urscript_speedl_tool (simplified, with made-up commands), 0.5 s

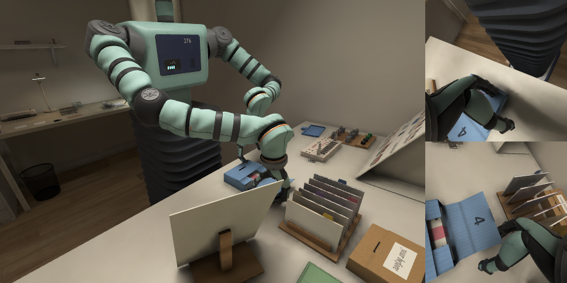R 133 378 468, -45 84 30, 81 53 -27, 58, tips 12 4 104, 18 75 105, 3 75 106. L 128 360 670, 41 90 18, 81 -44 39, 60, tips 13 -3 104, 18 -76 105, 4 -75 105. Base. Camera 422, -2 41 91, 100 6 0

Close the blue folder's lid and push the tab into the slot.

right: speedl(in_tool([0.048, -0.055, 0.040, 0.18, 0.30, -0.05]), a=5)
right: rq_move(64)
right: set_thumb([0.000, 0.000, 0.000])
right: set_index([0.000, 0.000, 0.000])
right: set_middle([0.000, 0.000, 0.000])
left: speedl(in_tool([0.000, 0.000, 0.000, 0.00, 0.00, 0.00]), a=5)
left: rq_move(58)
left: set_thumb([0.000, 0.000, 0.000])
left: set_index([0.002, 0.001, 0.001])
left: set_middle([0.000, 0.000, 0.000])
set_base([0.000, 0.000, 0.000])
